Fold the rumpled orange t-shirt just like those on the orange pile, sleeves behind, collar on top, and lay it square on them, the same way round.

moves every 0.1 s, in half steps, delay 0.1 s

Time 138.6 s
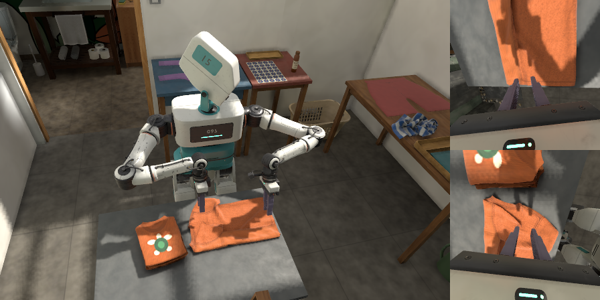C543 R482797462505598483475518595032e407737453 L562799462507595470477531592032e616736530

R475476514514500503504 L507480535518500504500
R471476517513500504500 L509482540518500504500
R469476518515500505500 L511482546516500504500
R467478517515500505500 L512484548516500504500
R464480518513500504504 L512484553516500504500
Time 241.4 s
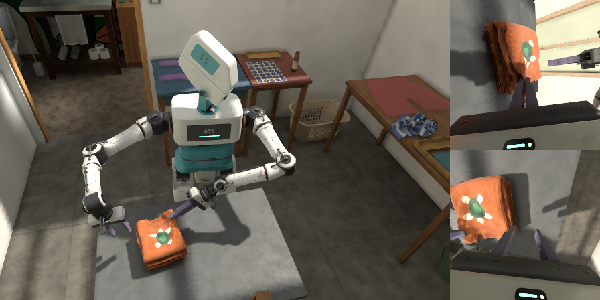C543 R402790421515598515403518485056e367737481 L450792442421552467452415480004e574739481

L496520498499498502500e499516502
L498518499e497512501
L500516500e499512502
L502512501e501510503
L504510500e501508503
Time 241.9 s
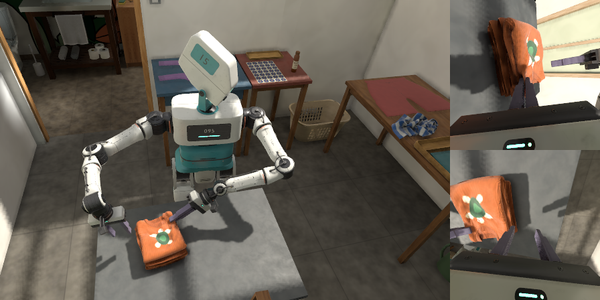C543 R402790421515598515403518485056e367737481 L449797442420550465454413480004e574744482

L506508501e505504503
L508508502e504502502
L510506503e505500503
L511506505
L509506504
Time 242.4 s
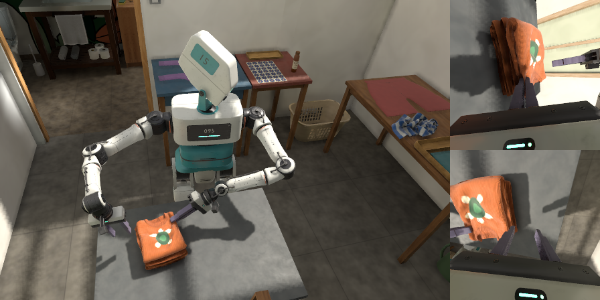C543 R402790421515598515403518485056e367737481 L451798442420549465455413481004e575746483

L509504504
L509502504
L507500504
L504498502
hold
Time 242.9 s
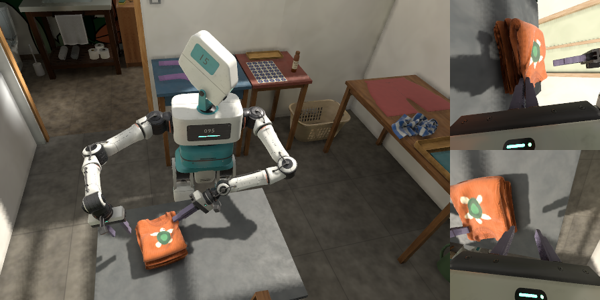C543 R402790421515598515403518485056e367737481 L453798444421550465454413480004e577746484

hold
hold
hold
L500498500500502500516
hold
hold
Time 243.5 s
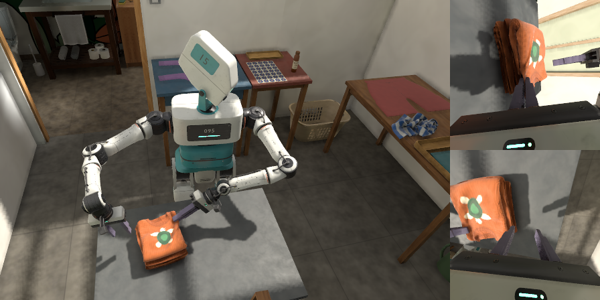C543 R402790421515598515403518485056e367737481 L453798444420550466454413481005e577745484

hold
hold
L500500500
L498496499
L496494500
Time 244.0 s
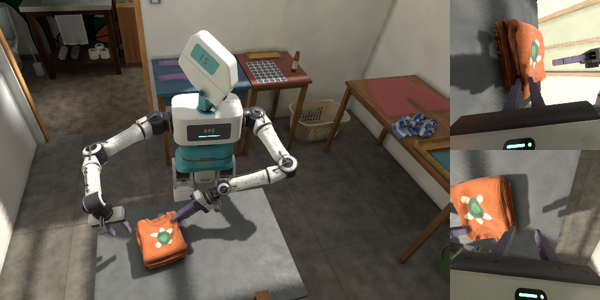C543 R402790421515598515403518485056e367737481 L453797444420550466454413481020e577744484

L496492500500500500504
L500494500
L505498503500500500506
L509500504
L513500504
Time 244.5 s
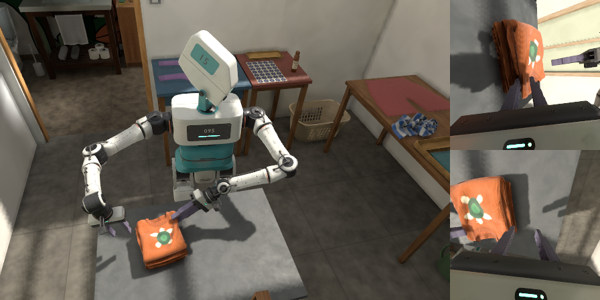C543 R402790421515598515403518485056e367737481 L453796444420550466454413480026e577743484

L518498504
L519498507500500500504
L520496510501500498500
L524494510502500496500
L524492510502500496500
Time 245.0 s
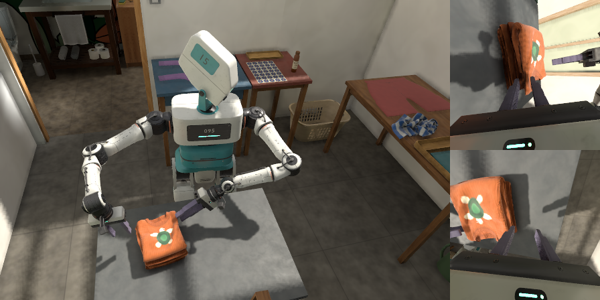C543 R402790421515598515403518485056e367737481 L458795446421551466453414480030e582742486

L524492510502500496500
L521490511503500495500
L519492507503500495503
L509494504
Le498492499
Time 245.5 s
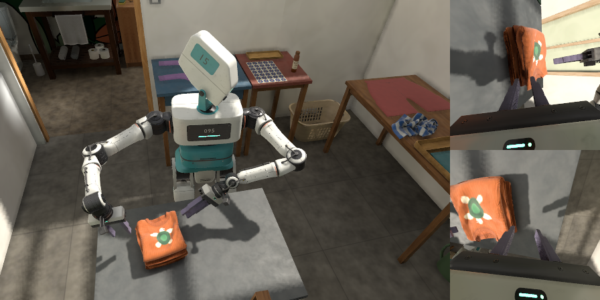C543 R402790421515598515403518485056e367737481 L464793448423555467450416479030e586736488

L500500500
hold
hold
hold
R495490502500500500504 L508494502501500498504
R488478505500500500507 L517488506501502494508
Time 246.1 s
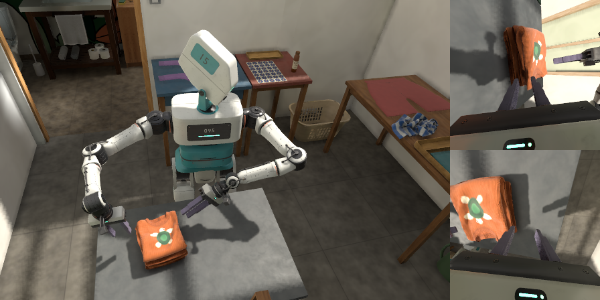C543 R402790421515598515403518485056e367736481 L464793448423555467450416479033e586735488

R487474507 L521484508500502491500
R488476510500500500510 L519484507500502491505e499446502
R491478513 L517486506502502492500
R490478515500500500504 L516484508502502492504
R492478516 L518482509502502492500
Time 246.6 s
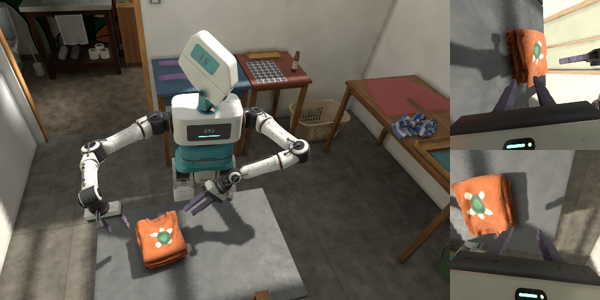C543 R399784423515598515403518485066e365735483 L469789450426560469444420479046e587723488

R494480517 L518484509502502492505
R496482518500500500500 L516484508501504489500
R495484520497502501505 L516484508502504487505
R493484523496504500500 L518484509502502487500
R494482526496504498500 L519484512501502489505
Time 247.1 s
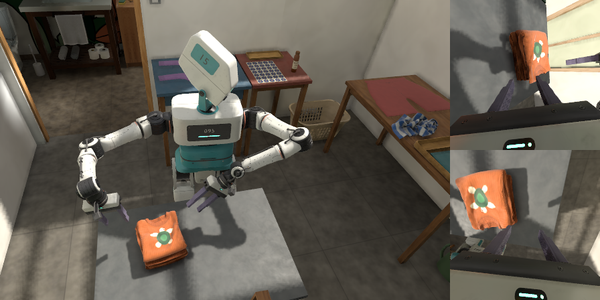C543 R397778428515598513403517485075e362733487 L474784452431567471436426479060e585707491

R496484527498504499500 L518484513501504489500
R496484530498502499505 L517484511504504488505
R495484533496502498500 L517482511504504488500
R494486535496504500500 L516482513502504487505
R496486536497504501500 L516482513502504487500
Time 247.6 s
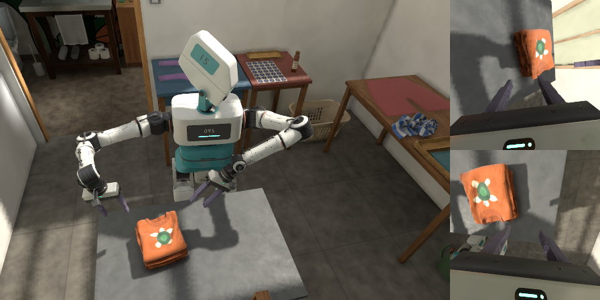C543 R395774436516598509402517488080e356732495 L479780456438574475428433480070e584697495

R496486538498504499505 L516482513501504489505
R496486543496502498500 L517482515501502489500
R496486545496502498500 L517482515504502488505
R497488546496504498500 L515480514504504488500
R497490546498504499505 L516480513501504489505e500480513
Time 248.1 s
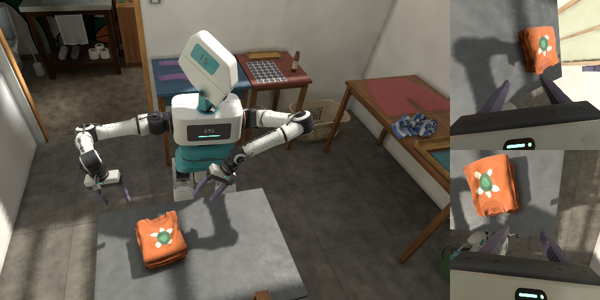C543 R394770447517598505402517490085e351730507 L484774460446581478421442481085e586693499

R497490550498502499500 L517480515501504489500
R498490548496502498500 L514484516501502489500
R498496530498502499500 L509490509501502494500
R500500509
hold
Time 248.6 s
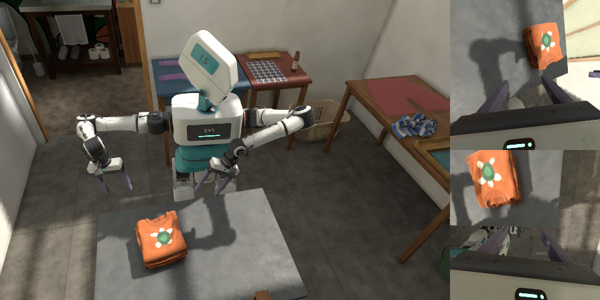C543 R393767459518598501402518493090e348727520 L487770464453586480415450483090e586689502

R501500498
hold
hold
R500500500
hold
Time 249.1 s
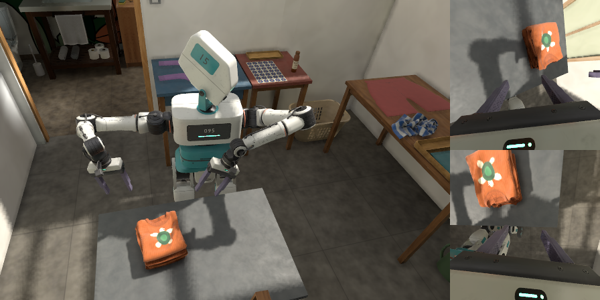C543 R393767459518598501402518493090e348727520 L487770463453586480415450483090e586689502

hold
hold
hold
hold
hold
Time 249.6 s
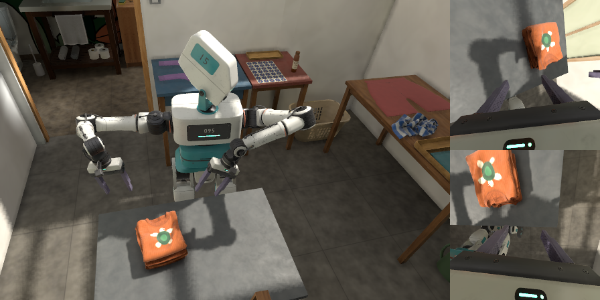C543 R393767459518598501402518493090e348727520 L487770463453586480415450483090e586689502

done
